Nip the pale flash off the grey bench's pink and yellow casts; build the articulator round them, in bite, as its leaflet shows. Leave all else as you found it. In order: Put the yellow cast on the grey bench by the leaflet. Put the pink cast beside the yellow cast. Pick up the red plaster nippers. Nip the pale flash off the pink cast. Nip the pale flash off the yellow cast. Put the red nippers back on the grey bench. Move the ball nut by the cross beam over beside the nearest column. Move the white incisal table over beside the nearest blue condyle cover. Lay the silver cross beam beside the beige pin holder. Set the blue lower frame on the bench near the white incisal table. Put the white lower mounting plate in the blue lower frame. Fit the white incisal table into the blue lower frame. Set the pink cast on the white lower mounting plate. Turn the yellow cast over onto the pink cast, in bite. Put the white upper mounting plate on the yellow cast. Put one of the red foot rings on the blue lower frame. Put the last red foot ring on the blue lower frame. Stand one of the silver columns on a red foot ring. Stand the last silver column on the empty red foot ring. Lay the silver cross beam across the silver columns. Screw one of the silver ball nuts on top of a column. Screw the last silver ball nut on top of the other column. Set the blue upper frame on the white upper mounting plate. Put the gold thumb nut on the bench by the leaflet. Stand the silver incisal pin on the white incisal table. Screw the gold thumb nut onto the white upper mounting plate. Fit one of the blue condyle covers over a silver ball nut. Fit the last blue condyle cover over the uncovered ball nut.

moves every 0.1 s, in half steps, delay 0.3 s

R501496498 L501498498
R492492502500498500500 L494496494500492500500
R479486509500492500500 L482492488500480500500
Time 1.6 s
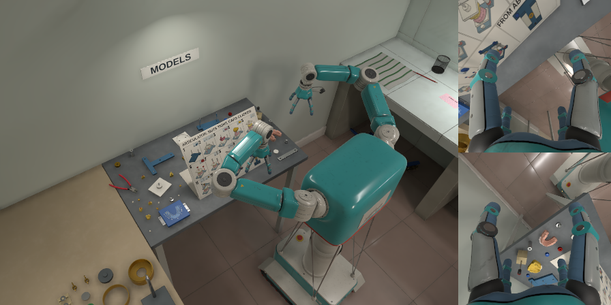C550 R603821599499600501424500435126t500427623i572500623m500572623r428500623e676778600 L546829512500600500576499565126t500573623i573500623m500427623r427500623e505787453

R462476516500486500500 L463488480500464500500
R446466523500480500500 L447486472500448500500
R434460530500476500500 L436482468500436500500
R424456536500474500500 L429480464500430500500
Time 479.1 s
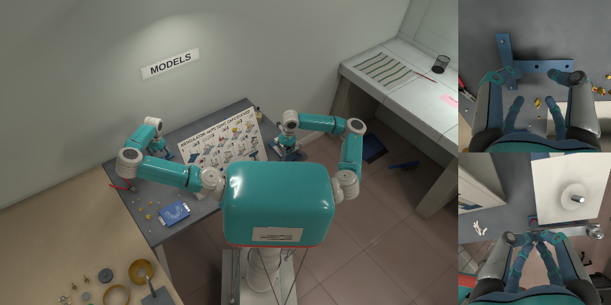C550 R580843542500600500594500466008t500490622i511500622m500511623r488500623e651800535 L427849539500600500520500598058t500536623i536500623m500464623r464500623e414777469

R501502498501608498500
R501502498501610498500
R499502497501610498500
R498502499501608498500
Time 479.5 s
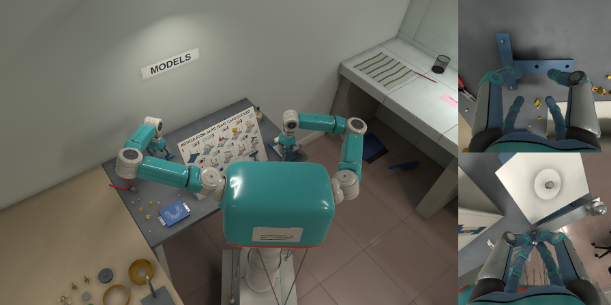C550 R580843542500600500565500424008t500490622i511500622m500511623r488500622e652799535 L427849539500600500520500598058t500536623i536500623m500464623r464500623e414777469

R498502499503608499500
R498502499503610499500
R498502499501610498500
R500502500500608500500
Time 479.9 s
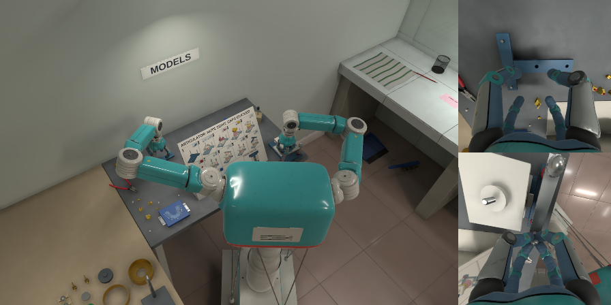C550 R580843542500600500490500400008t500490622i511500622m500511623r488500622e652799535 L427849539500600500520500598058t500536623i536500623m500464623r464500623e414777469

R500502500500608500500e503492499
R500502500501610498500
R499502502501610498500
R499502502501608498500t500528477i462500461
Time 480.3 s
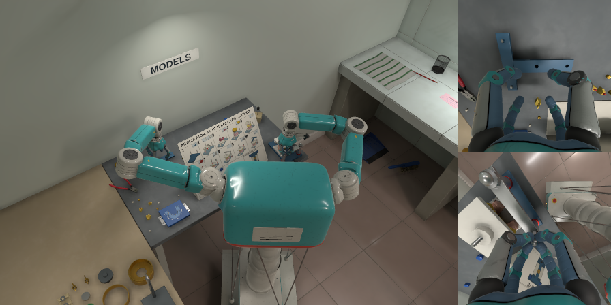C550 R580843542500600500421500438008t500490622i511500622m500511623r488500622e652798535 L427849539500600500520500598058t500536623i536500623m500464623r464500623e414777469

R499502502501608498500
R499502502500610500500
R499502502500610500500
R500502500501610498500
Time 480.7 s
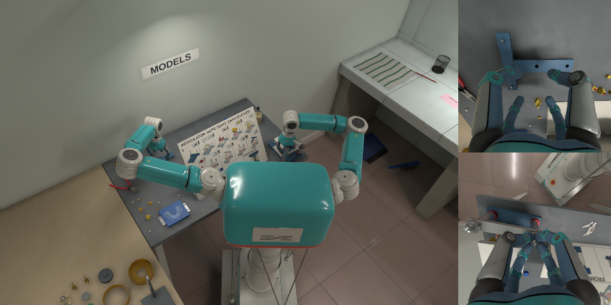C550 R580844542500600500401500514008t500490622i511500622m500511623r488500622e652797535 L427849539500600500520500598058t500536623i536500623m500464623r464500623e414777469

R500502500501610498500
R502502501500608500500
R502502501500608500500
R502502501501610498500e503490499
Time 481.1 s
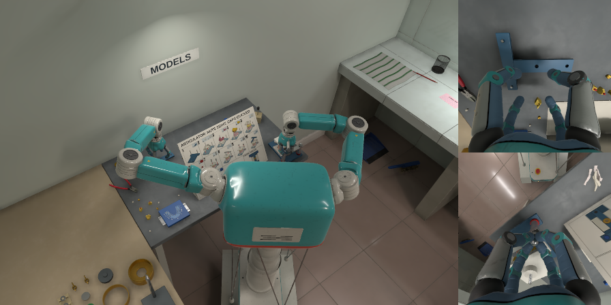C550 R580844542500600500441500581008t500490622i511500622m500511623r488500623e652796535 L427849539500600500520500598058t500536623i536500623m500464624r464500623e414777469

R502502501501610498500
R502502501500608500500
R502502501500608500500
R502502501501610498500
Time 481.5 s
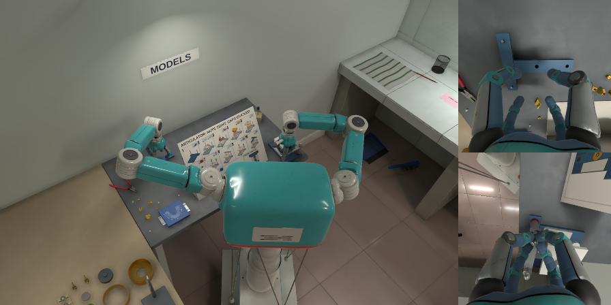C550 R579844542500600500518500598008t500490622i511500622m500511623r488500623e652795535 L427849539500600500520500598058t500536623i536500623m500464624r464500623e414777469

R501502498501602498500
R501502498500564500500
R501502498500524500500
R501502498500506500500
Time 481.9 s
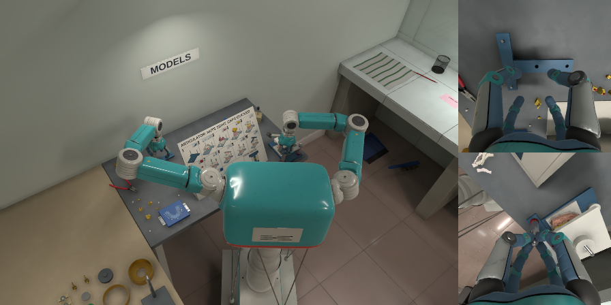C550 R579844542500600500583500556008t500490622i511500622m500511623r488500623e652793535 L427849539500600500520500598058t500536623i536500623m500464623r464500623e414778469

hold
Rt500522485i468500472m500467473r533500473
R501502498500498500500t500508496i487500493m500487493r513500493
R501500498500494500500t500499500i501500500m500501500r499500500
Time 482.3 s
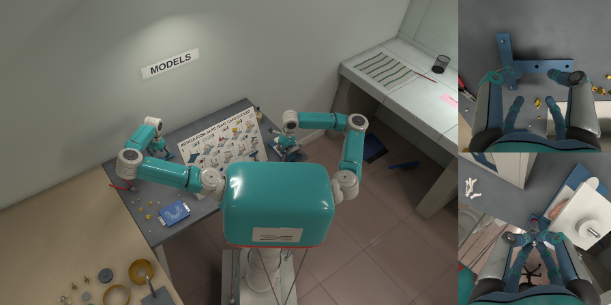C550 R580844542500600500595500530008t500490622i511500622m500511623r488500623e652793535 L427849539500600500520500598058t500536623i536500623m500464624r464500623e414778469

R501496498500488500500t500498500i502500500m500502500r498500500
R501494498500476500500t500497500i504500500m500503500r496500500
R501490498500440500500
R499490497499406502500t500499499
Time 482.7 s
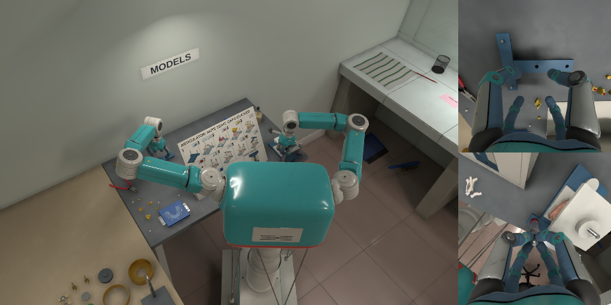C550 R580843542500600500595500533012t500488623i512500623m500513623r487500623e652793535 L427849539500600500520500598058t500536623i536500623m500464624r464500623e414778469

R499492497499390502500t500499500i502500500m500502500
R500496500500388500500t500498500e500500500
R500498500500386500500t500498501i502500501
R498498499500386500500r499500501
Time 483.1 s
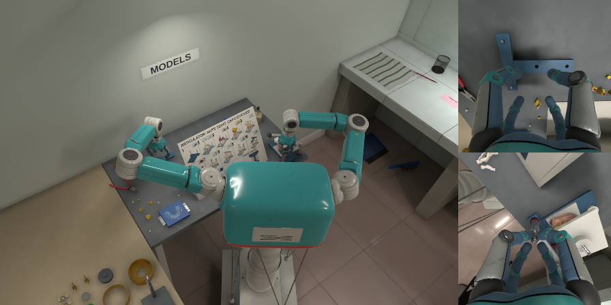C550 R580842542500600500566500575016t500485622i515500622m500515623r484500623e652793535 L427849539500600500520500598058t500536623i536500623m500464624r464500623e414778469

R501498498500386500500
R501496498498386499500r499500500
R501498498497386501500
R498498499499386502500
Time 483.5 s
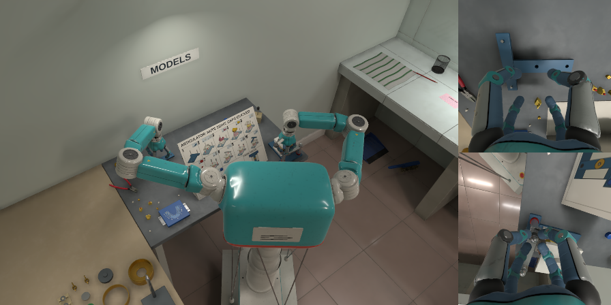C550 R579842542500600500487500599020t500483623i517500623m500517623r483500623e652794535 L427849539500600500520500598058t500536623i536500623m500464623r464500623e414777469

R500498500500386500500
R501498498500386500500
R499498497499386502500
R499496497499386502500e500500500
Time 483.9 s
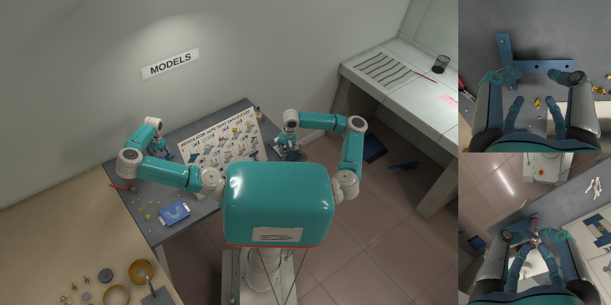C550 R580842542500600500417500555020t500483623i517500623m500517623r483500623e652796535 L427849539500600500520500598058t500536623i536500623m500464624r464500623e414777469

R501498498500388500500
R500498500500388500500
R498498499500386500500
R501498498500386500500
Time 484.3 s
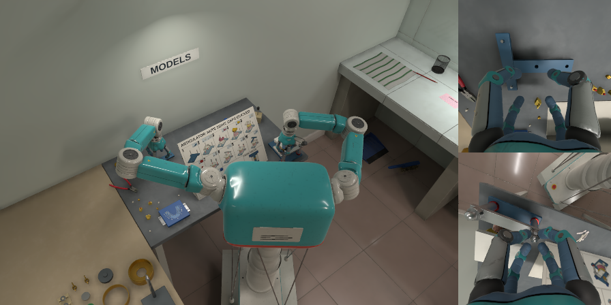C550 R580842542500600500403500474020t500483623i517500623m500517623r483500623e652797535 L427849539500600500520500598058t500536623i536500623m500464624r464500623e414777469

R501498498500386500500
R501496498499386502500
R501496498499386502500
R501498498500386500500e500500500
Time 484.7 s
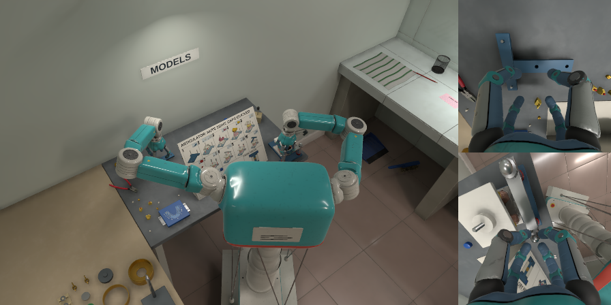C550 R580842542500600500456500410020t500483623i517500623m500517623r483500623e651799535 L427849539500600500520500598058t500536623i536500623m500464624r464500623e414777469

R499502497500386500500
R498504499500386500500
R500506500499386502500
R501506498499394502500
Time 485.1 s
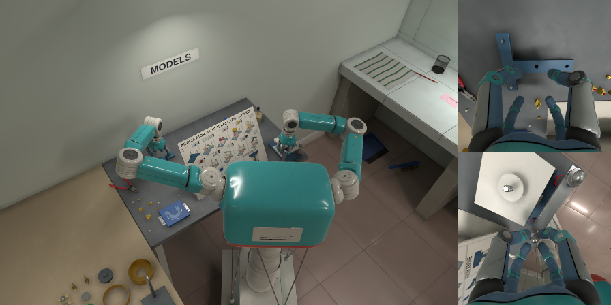C550 R580842542500600500538500408020t500483623i517500623m500517623r483500623e651800535 L427849539500600500520500598058t500536623i536500623m500464624r464500623e414777469

R501504498500434500500
R499500497500476500500
hold
R500498500500500500500
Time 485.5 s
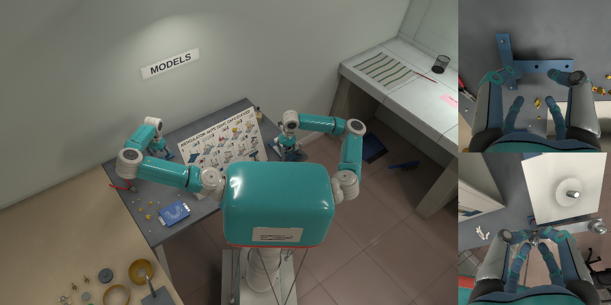C550 R580844542500600500592500462020t500483623i517500623m500517623r483500623e652802535 L427849539500600500520500598058t500536623i536500623m500464623r464500623e414777469

hold
Rt500504500i495500500m500496500r504500500
R499496497t500505500m500495500
Rt500505500i494500500m500495500r505500500
Rt500501499i498500499m500498499r501500499
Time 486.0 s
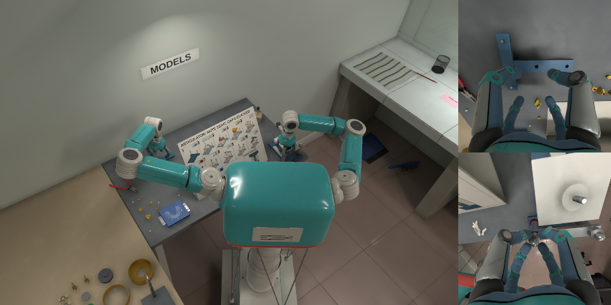C550 R580844542500600500594500466020t500483623i517500623m500517623r483500623e651802535 L427849539500600500520500598058t500536623i536500623m500464623r464500623e414777469

Rt500513492i480500488m500481488r518500489
R501498498t500524483i466500473m500466473r532500475
Rt500530475i460500460m500460460r538500463
Rt500528477i462500462m500461462r537500465
R499498497500508500500m500462463
R499500497500544500500t500527478r538500464
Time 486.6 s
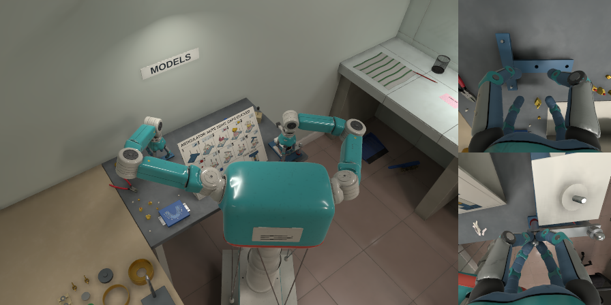C550 R580844542500600500594500466010t500489622i511500622m500512622r487500622e651802535 L427849539500600500520500598058t500536623i536500623m500464624r464500623e414777469

R499500497501584498500
R499500497501604498500
R499500497501608498500e500492500
R499500497502608501500
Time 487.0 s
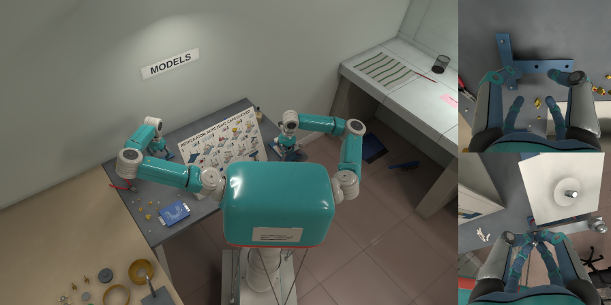C550 R580844542500600500584500446009t500490621i511500622m500512622r487500622e651802535 L427849539500600500520500598058t500536623i536500623m500464623r464500623e414777469

R499500497502608501500
R499500497501610498500
R498500499501610498500
R498500499501608498500
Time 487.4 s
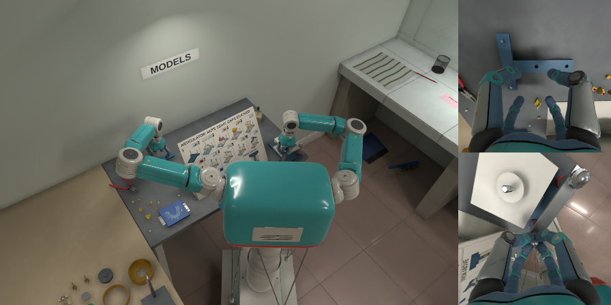C550 R580844542500600500520500402009t500490621i511500622m500512622r487500622e652800535 L427849539500600500520500598058t500536623i536500623m500464623r464500623e414777469

R498500499503608499500
R498500499501610498500
R498500499500610500500
R498500499501608498500
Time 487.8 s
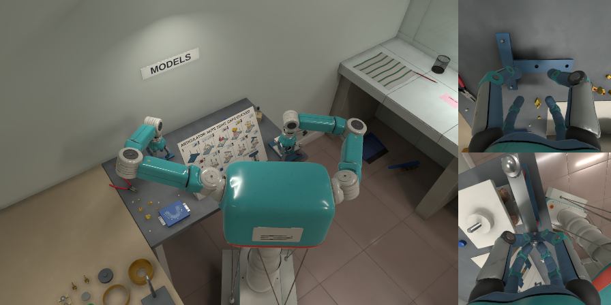C550 R580844542500600500444500417009t500490621i511500622m500512622r487500622e652800535 L427849539500600500520500598058t500536623i536500623m500464623r464500623e414777469

R497500501501608498500
R497500501501608498500t500526479e497492501
R499500502503610499500
R499500502503610499500
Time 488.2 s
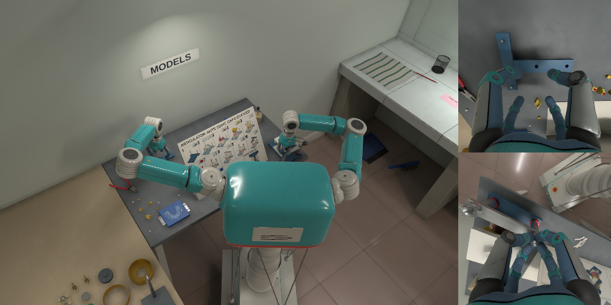C550 R580844542500600500401500483009t500490621i511500622m500512622r487500622e652800535 L427849539500600500520500598058t500536623i536500623m500464624r464500623e414777469

R499500502500610500500
R499500502500608500500
R502500501501608498500
R502500501501610498500
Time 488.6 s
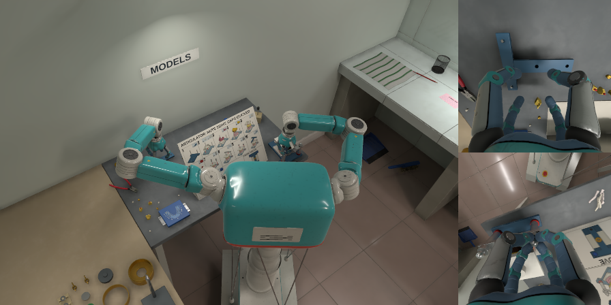C550 R580844541500600500420500560009t500490621i511500622m500512622r487500622e652799535 L427849539500600500520500598058t500536623i536500623m500464624r464500623e414777469

R502500501501610498500
R502500501500608500500
R502500501500608500500
R503500499501608498500
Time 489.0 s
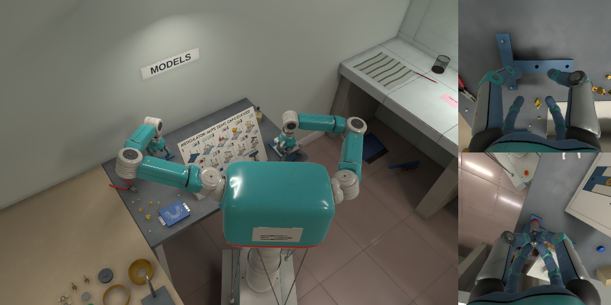C550 R579844542500600500488500599009t500490621i511500622m500512622r487500622e652798535 L427849539500600500520500598058t500536623i536500623m500464624r464500623e414777469

R503500499501608498500e503492499
R503500499501608498500
R503500499500600500500
R501500498500562500500
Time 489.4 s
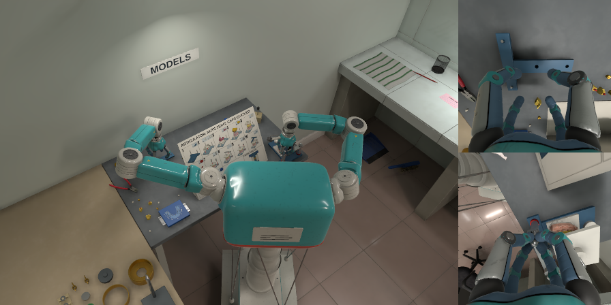C550 R579844542500600500563500578009t500490621i511500622m500512622r487500622e652798535 L427849539500600500520500598058t500536623i536500623m500464623r464500623e414777469

R501500498500524500500
hold
hold
R501500498500496500500t500520486i469501474m499468474r532501474
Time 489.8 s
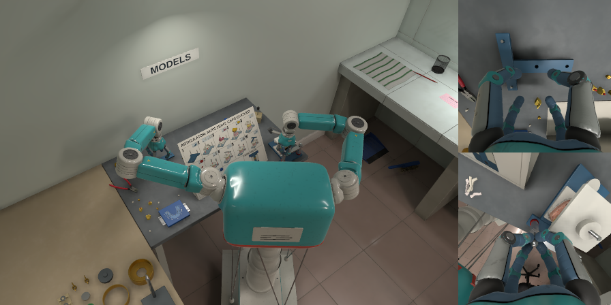C550 R579844542500600500595500531009t500490621i511500622m500512622r487500622e652797535 L427849539500600500520500598058t500536623i536500623m500464623r464500623e414777469

R501498498500492500500t500507496i488500493m500487493r513500493
R501494498500486500500t500499500i501500500m500501500r499500500
R501490498500474500500t500498500i502500500m500502500r498500500
R501488498500440500500r498500500
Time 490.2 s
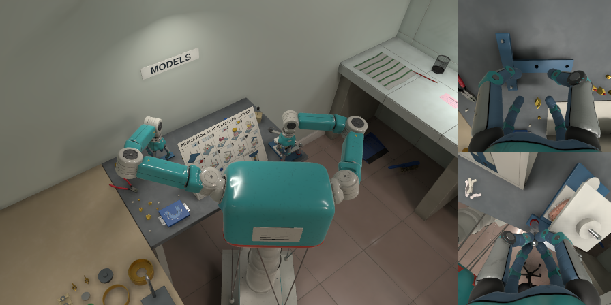C550 R579844542500600500595500531009t500490621i511500622m500512622r487500622e652797535 L427849539500600500520500598058t500536623i536500623m500464623r464500623e414777469

R501488498500406500500
R501492498499390502500r501500500
R500496500499386502500t500498501i503500501m500502501r499500501
R500498500500386500500t500497501i504500501
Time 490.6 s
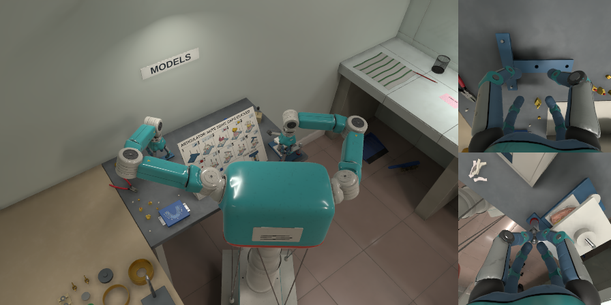C550 R580843542500600500580500560013t500487621i513500622m500514622r485500622e652796535 L427849539500600500520500598058t500536623i536500623m500464623r464500623e414777469

R499498497500386500500m500503501r498500501e497500501
R499498497499386502500t500497501
R501498498499386502500
R500498500500386500500i501500500r499500500
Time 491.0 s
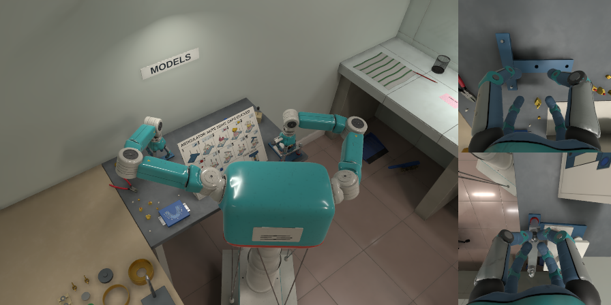C550 R580842542500600500508500600017t500485622i515500623m500515623r485500623e652798535 L427849539500600500520500598058t500536623i536500623m500464623r464500623e414777469

R498498499500386500500
R499496497500386500500
R501496498500386500500
R501498498498386499500
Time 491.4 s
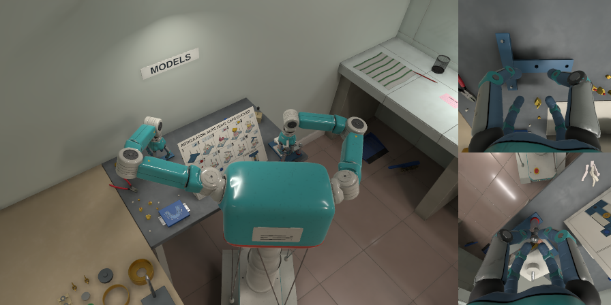C550 R579842542500600500430500571021t500483623i517500623m500517623r483500623e652798535 L427849539500600500520500598058t500536623i536500623m500464623r464500623e414777469

R500498500498388499500
R500498500499386502500e503500499
R501498498499386502500
R501498498500386500500
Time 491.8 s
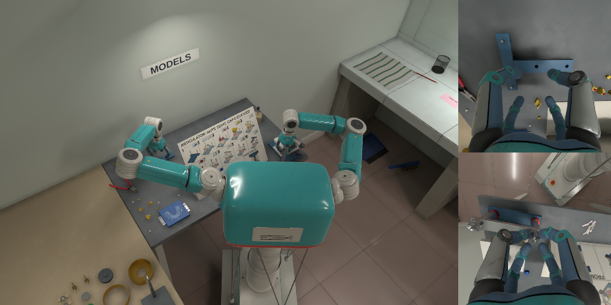C550 R580842542500600500400500494021t500483623i517500623m500517623r483500623e651800535 L427849539500600500520500598058t500536623i536500623m500464623r464500623e414777469

R499498497500386500500
R499496497499386502500
R501496498499386502500
R501498498500386500500
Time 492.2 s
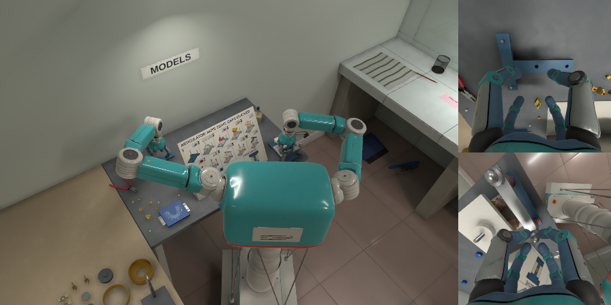C550 R580842542500600500439500421021t500483623i517500623m500517623r483500623e651800535 L427849539500600500520500598058t500536623i536500623m500464624r464500623e414777469

R500498500500386500500
R498502499500386500500
R499506497499386502500
R501506498499386502500e505502498
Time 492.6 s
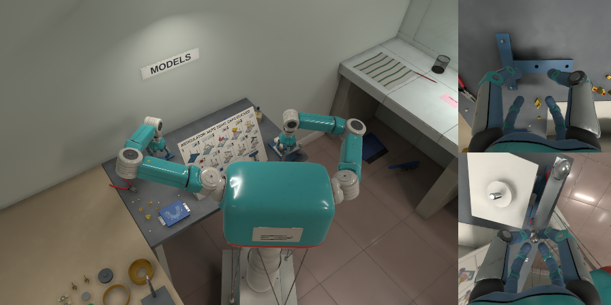C550 R580842542500600500519500402021t500483623i517500623m500517623r483500623e651801535 L427849539500600500520500598058t500536623i536500623m500464623r464500623e414777469

R501506498500394500500
R501502498500434500500
R499500497500476500500
R500498500
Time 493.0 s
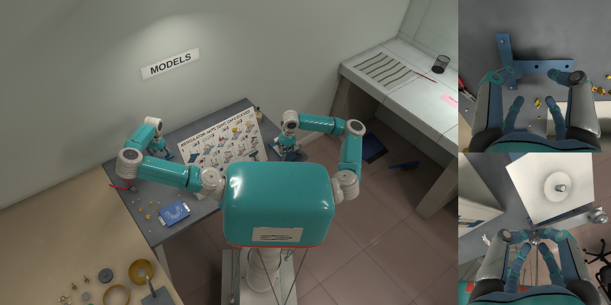C550 R580844542500600500586500449021t500483623i517500623m500517623r483500623e651802535 L427849539500600500520500598058t500536623i536500623m500464624r464500623e414777469

hold
Rt500504500i496500500m500496500r504500500
R501496498i495500500m500495500r505500500
Rt500505500i495500500m500495500
Rt500501500i495500500r499500500
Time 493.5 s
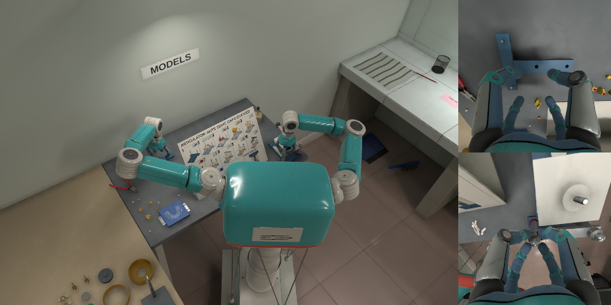C550 R580844542500600500595500467021t500483623i517500623m500517623r483500623e651802535 L427849539500600500520500598058t500536623i536500623m500464624r464500623e414777469

Rt500506497i491500495m500490495r510500495
Rt500518488i474500481m500473481r527500481
Rt500523484i468500475m500467474r534500475
Ri472500478m500470476r530500477
Ri471500477m500470476r531500476
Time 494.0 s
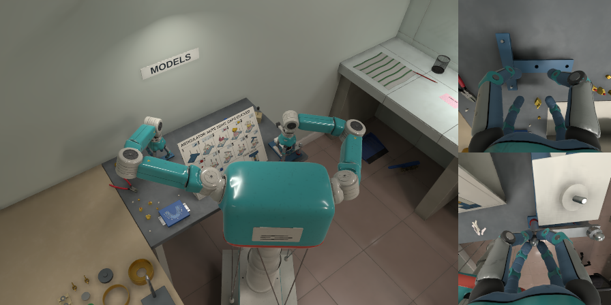C550 R580844542500600500594500467014t500486623i513500624m500514624r485500623e651802535 L427849539500600500520500598058t500536623i536500623m500464623r464500623e414777469

Rt500521485i470500476m500469475r532500475
R499502497500508500500t500522485i469500475m500468474r533500474
R499502497500544500500t500522484i469500473m500467472r534500472
R499502497500584500500t500523483i468500472r535500471
R499502497500604500500i467500471m500466470r535500470
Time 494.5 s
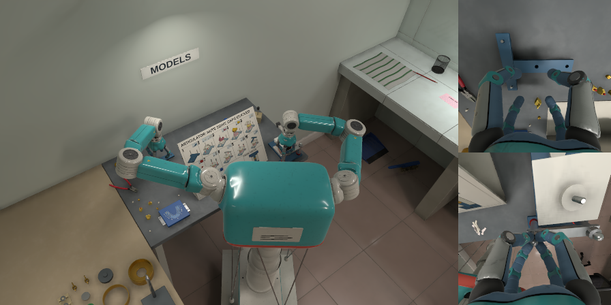C550 R580844542500600500594500466009t500489621i510500622m500511622r487500622e651802535 L427849539500600500520500598058t500536623i536500623m500464624r464500623e414777469

R498502499500608500500t500524482i466500470m500465469r536500469
R498502499501608498500i466500469m500464468r537500468
R498502499501610498500t500525480i465500467m499464466r538500466
R498502499501610498500t500526480i464500466m499463465r538500465
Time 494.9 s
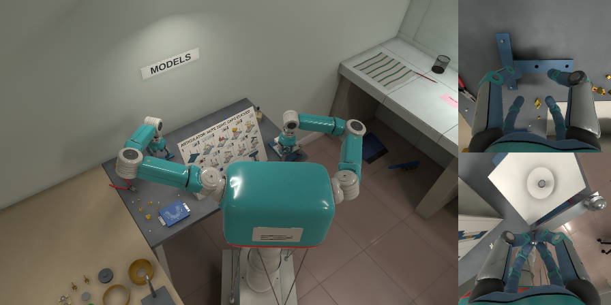C550 R580844542500600500558500419009t500489621i510500622m500511622r487500622e651802535 L427849539500600500520500598058t500536623i536500623m500464624r464500623e414777469

R498502499503608499500i464500465m499463464r539500464
R498502499503608499500t500527478i463500463m499462462r539500462
R497502501501610498500
R497502501500610500500
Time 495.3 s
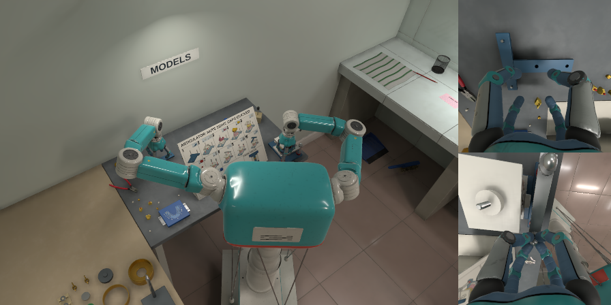C550 R580844542500600500481500402008t500489621i510500622m500511622r487500622e651802535 L427849539500600500520500598058t500536623i536500623m500464624r464500623e414777469

R499502502501610498500
R499502502501608498500e500494500
R499502502501608498500
R499502502501610498500
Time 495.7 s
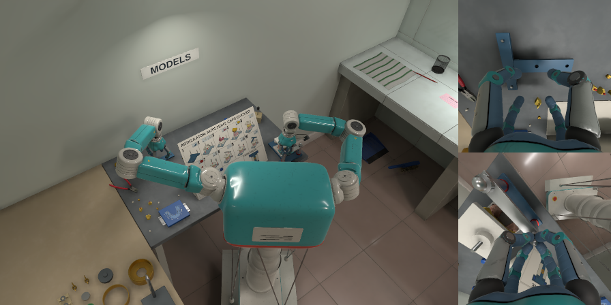C550 R580844542499600500416499445008t500489621i510500622m500511622r487500622e651802535 L427849539500600500520500598058t500536623i536500623m500464623r464500623e414777469

R499502502501610498500
R501502503501608498500
R501502503501608498500
R502502501500610500500
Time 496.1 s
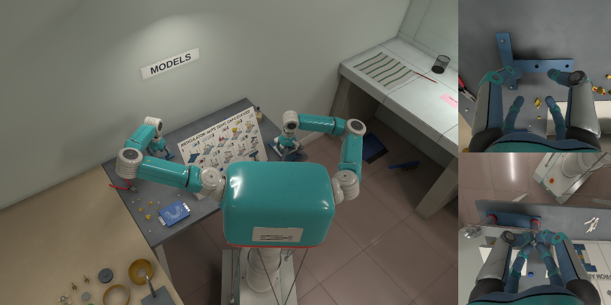C550 R580844542500600500403500522008t500489621i510500622m500511622r487500622e651801535 L427849539500600500520500598058t500536623i536500623m500464623r464500623e414777469

R502502501500610500500t500526479m499462462
R502502501501610498500
R502502501499610497500
R502502501500608500500
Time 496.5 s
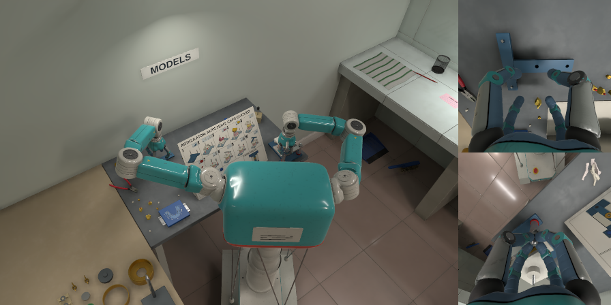C550 R579844542499600500448499586008t500489621i510500622m500511622r487500622e651801535 L427849539500600500520500598058t500536623i536500623m500464623r464500623e414777469

R503502499500608500500
R503502499500610500500e503494499
R503502499498610499500m499462462
R501502498500608500500m499462462
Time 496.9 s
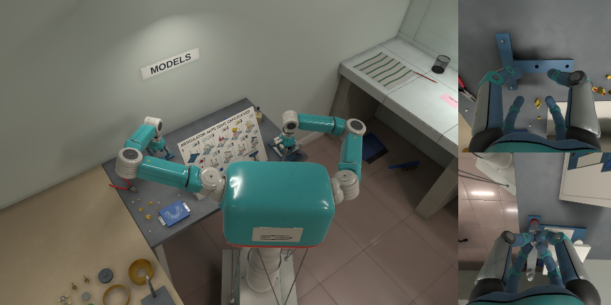C550 R579844542500600501526500597008t500489621i510500622m500511622r487500622e651801535 L427849539500600500520500598058t500536623i536500623m500464624r464500623e414777469

R501502498501602498500m499462462
R501502498500564500500m499462462
R501502498500524500500m499462462
Rt499526480m498462462
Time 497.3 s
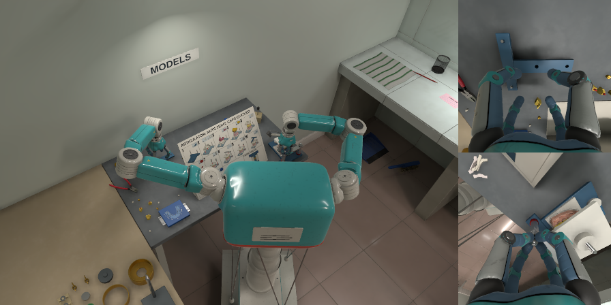C550 R579844542500600500587500549008t500489621i510500622m500511622r487500622e652800535 L427849539500600500520500598058t500536623i536500623m500464624r464500623e414777469

Rt499526480m498462462
Rt500520486i469500475m498468474r533500474
R501502498499498502500t500507496i488500493m499487493r513500493
R501500498500496500500t500499500i501500500m500501500r499500500
R501496498500488500500t500498500i502500500m500502500r498500500
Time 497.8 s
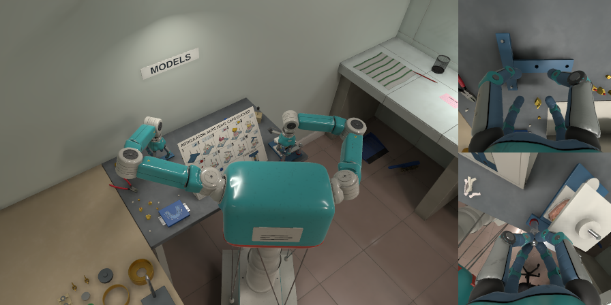C550 R580844542500600501595500531008t500489621i510500622m500511622r487500622e651800535 L427849539500600500520500598058t500536623i536500623m500464623r464500623e414777469

R501494498500476500500i502500500m500502500r498500500
R501490498500442500500
R501488498500406500500
R499492497497390501500
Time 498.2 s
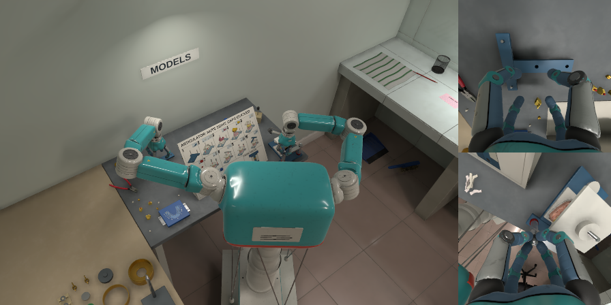C550 R580844542500600500593500538013t500487622i512500622m500513623r485500622e651800535 L427849539500600500520500598058t500536623i536500623m500464624r464500623e414777469

R501496498497386501500t500499500i503500500m500502500r499500500
R500498500499386502500t500498501m500503500
R500498500500386500500t500497502i503500501r498500501
R499498497500386500500i502500501
